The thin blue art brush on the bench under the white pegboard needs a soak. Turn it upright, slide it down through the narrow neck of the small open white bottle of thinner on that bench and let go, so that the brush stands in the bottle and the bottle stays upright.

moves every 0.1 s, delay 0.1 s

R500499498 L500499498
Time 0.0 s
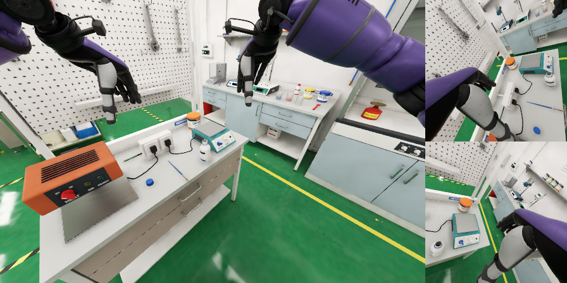C536 R538552420500600500500500600168t526482716i537682718m507683719r478684713l451681680e639523330 L411555384500600500500500400168t526519716i537318718m507317719r478316713l451319680e314531293

Ri499500500m500497500
R500499499i496500500m500466497r500482502l500496502
Ri493500499m501423474r501428488l503461511
Ri492500499m503409433r503399448l510408492
Ri494501499m503439427r504419408l513398442
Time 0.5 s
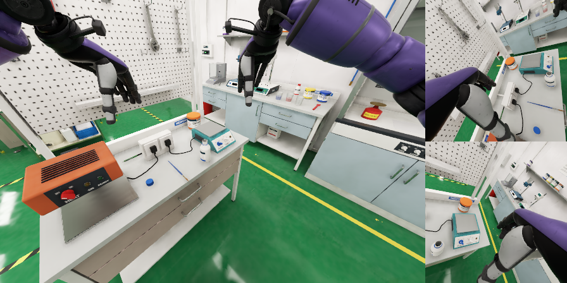C536 R538552420500600499500501600133t526481716i529682718m508599685r479603693l455627690e639523331 L411554384500600500500500400168t526519716i537317718m507317719r478316713l451319680e314531293

Rm503477452r504466429l508440422
Ri499500500m501495483r501495469l502487443
Rm500499490r500500495l500501480
Rm500500493r500500496l501500496
Rt500502501i500491502r500501493l501501495
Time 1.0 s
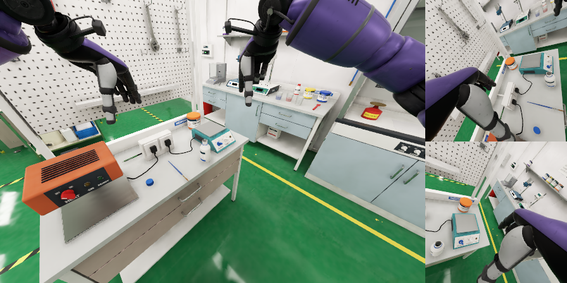C536 R538552420500600500500500600122t526481716i526683717m511576631r482569621l463567609e639523330 L411554384500600500500500400168t526519716i537317718m507317719r478316713l451319680e314531293

R496502497500501500500t500511501i500482502 L498496498
R490506496500503501500t500514501i500483501 L495493498
R479513493501505501500t500513501i500488500 L492489497
R469519491501507501500t500507501i500488500 L490487497
R461524489501509500500i500487500 L489485497
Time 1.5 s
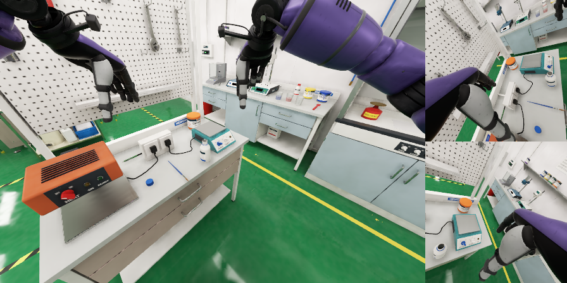C536 R528559417498600501509499600091t526498719i527655719m511576631r483570616l463568604e634524333 L408550384500600500500500400168t526519716i537318718m507317719r478316713l451319680e313530292

R457526489501510500500t500504498i500488500 L488484497
R455528488500510501500t500509499i500488500 L488484497
R455529487500510501500t500511500i500488500 L488484496
R456529487501510501500t500512500i500488500 L488484496
R455528488501510501500t500512500i500488496e457493507 L488484497
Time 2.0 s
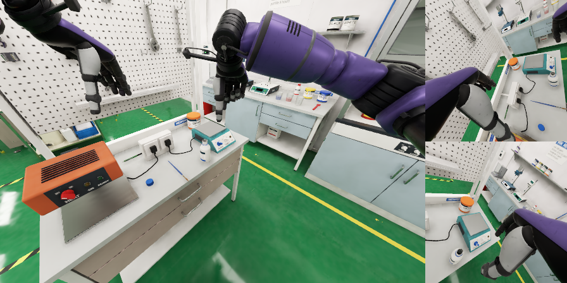C536 R505575412496600503529499596067t527513718i527635719m511576631r483570616l463568604e614527340 L401542383500600500500500400168t526519716i537318718m507317719r478316713l451319680e312529289

R456528488501510501500t500511500i500488489e455482503 L489484497
R457526488501510502500t500511500i502488481e455493504 L490485496
R456527487501509502500t500511500i502489484e452504505 L492488496
R457528488501510502500t500511500i502490492e449503503 L494490498
R457529488501510502500t500511493i501490498e447507502 L496494498
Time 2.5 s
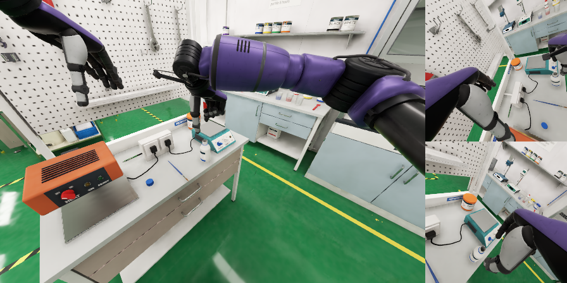C536 R481591406494600505549499587038t527531718i529614698m511576630r483570616l463568604e589521341 L396536382500600500500500400168t526519716i537317718m507317719r478316713l451319680e311527287

R456528488502510502500t501512488i501494499
R458529488502509502500t501511484i500494499
R460533488501509502500t501512485i500495500
R462537489501509502500t501509490 L500499499
R465539490502508502500t501507496
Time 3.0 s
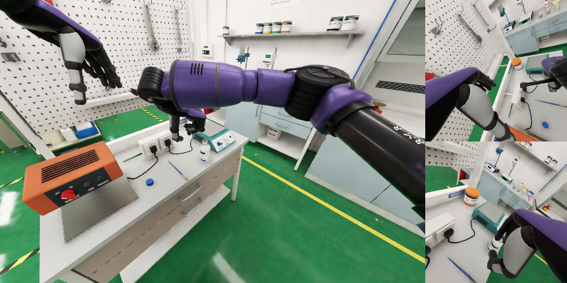C536 R461606401493600506563500578017t528549697i530608698m511576630r483570616l463568604e562529339 L396536382500600500500500400168t526519716i537317718m507317719r478316713l451319680e311526288

R468541490502507502500t501505499
R471542491502507502500t501505500i501499500e464544495 Le505502508
R477544493502506502500t500505500m499501500e471544495
R482544494502504502500i501498499e478537495
R487537496503503502500t500501500i500499500e484529495
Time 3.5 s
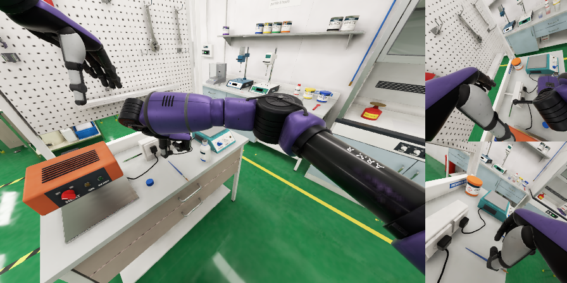C536 R446632398492599509573500568009t529557696i531606698m510576630r483570616l463568604e543546336 L396536382500600500500500400168t526519716i537317718m507317719r478316713l451319680e311526287

R490530495502502502500t500500499i500497499e487526496
R493520497502501502500t501503499i501495498m500500496r500501496l500501497e491519497
R497514497501501501500t500502500i500500499m500500501r500501500l500501500e494516498
R499506499i500502501m500500502r500500501l500500501
hold
